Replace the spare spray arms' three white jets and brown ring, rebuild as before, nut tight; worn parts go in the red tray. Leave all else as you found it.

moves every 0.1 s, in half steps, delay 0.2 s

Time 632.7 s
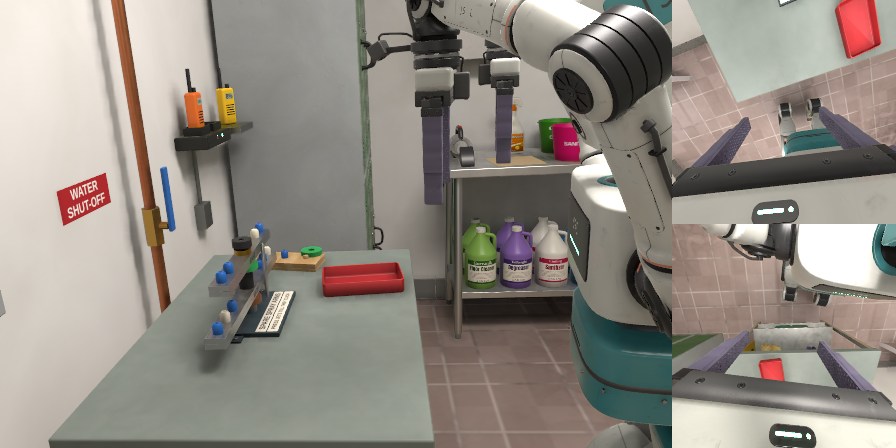C515 R577543510500600500473500404128e630503557 L535544452500600500527500596128e563501386

hold
R500496500 L500496500
R500488500e500488500 L500488500e500488500
R500476500e500474500 L500476500e500474500
R500464500e500464500 L500464500e500464500
R500456500e500460498 L500456500e500460502
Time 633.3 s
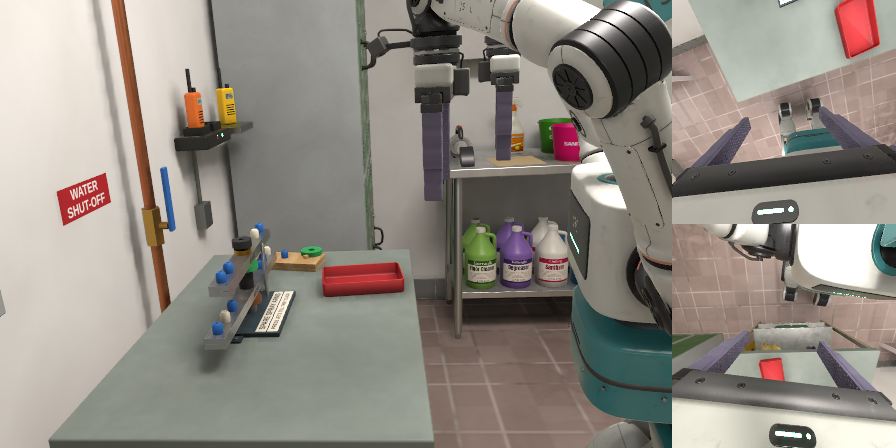C515 R577541510500600500473500404128e630502557 L535542452501600500527500596128e563500387

R500450500e499458496 L500450500e501458504
R500454500e500458498 L500454500e500460502
R500460500e500460500 L500460500e500460500
R500462500e500460500 L500462500e500460500
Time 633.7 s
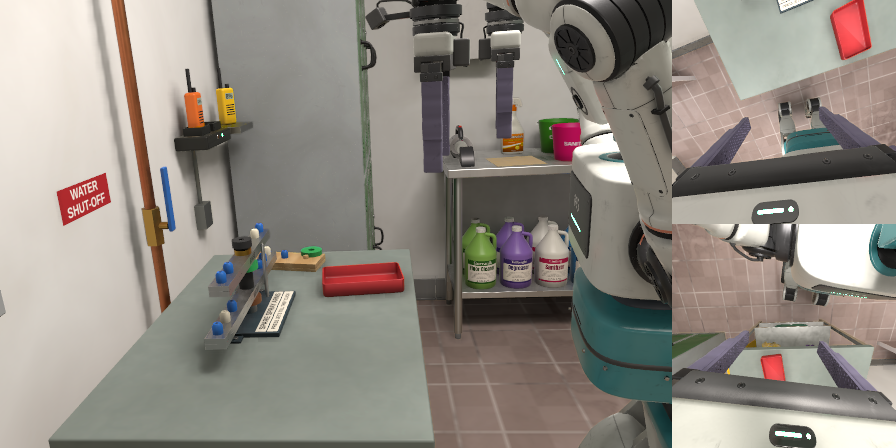C515 R577530510500600500473500404128e629493556 L535532452500600500527500596128e563492387

R500460500e500460500 L500460500e500460500
R500462500e500460502 L500462500e500460500
R500462500e500460502 L500462500e500460498
R500462500e500460500 L500462500e500460498
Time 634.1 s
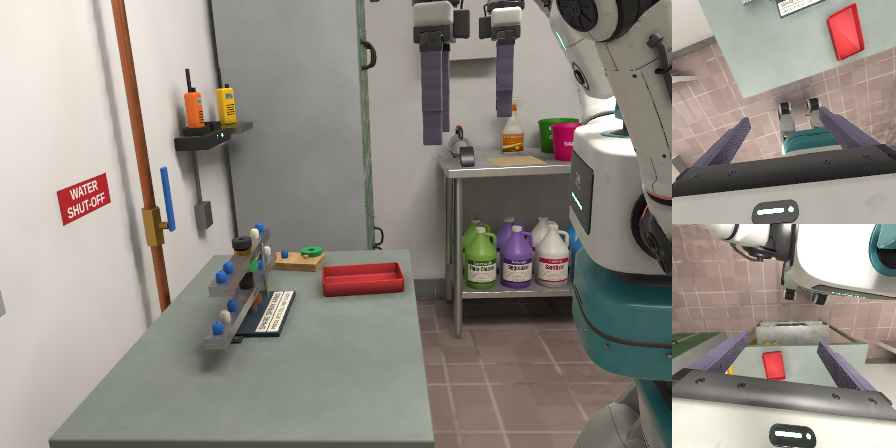C515 R577522510500600500473500404128e629484556 L535523452500600500527500596128e563483387

R500462500e500460500 L500460500e500460500
R500458500e500460500 L500458500e500460500
R500458500e500460500 L500458500e500460500
R500462500e500460500 L500462500e500460500
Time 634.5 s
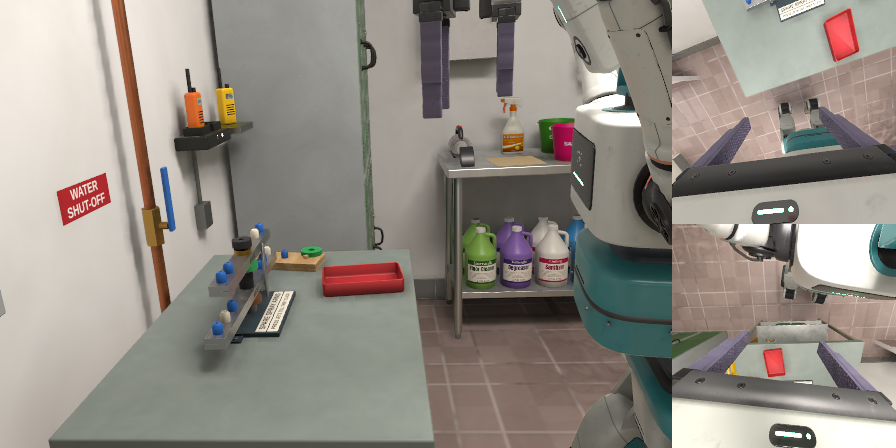C515 R577513510500600500473500404128e629475556 L535514452500600500527500596128e563474387

R500464500e500460500 L500464500e500460500
R500462500e500460502 L500464500e500460498
R500468500e501462504 L500468500e499460496
R500478500e501470504 L500478500e499468496
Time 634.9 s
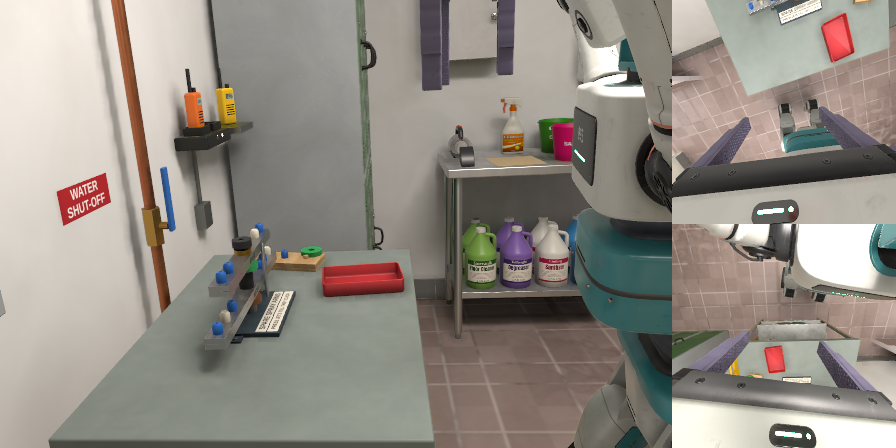C515 R577504510500600500473500404128e629466556 L535506452500600500527500596128e563465387

L500490500
hold
hold
hold
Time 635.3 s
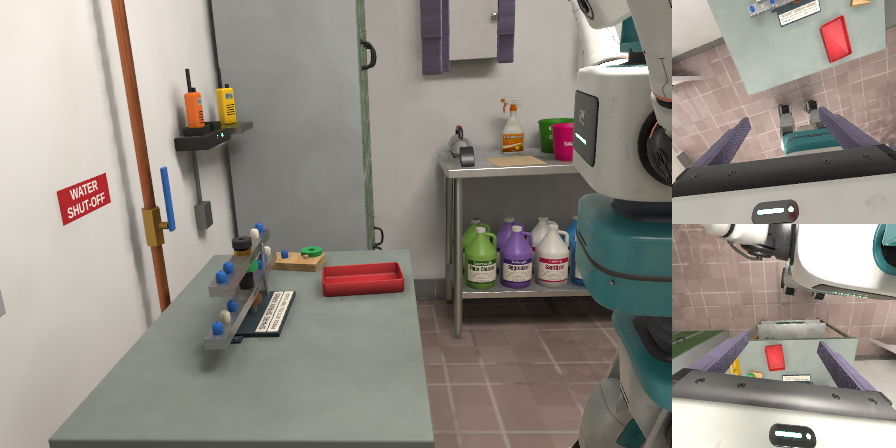C515 R577500510500600500473500404128e630460557 L535502452500600500527500596128e563458386

hold
B503500496
B513500483
B526499465
L493502506 B537498451
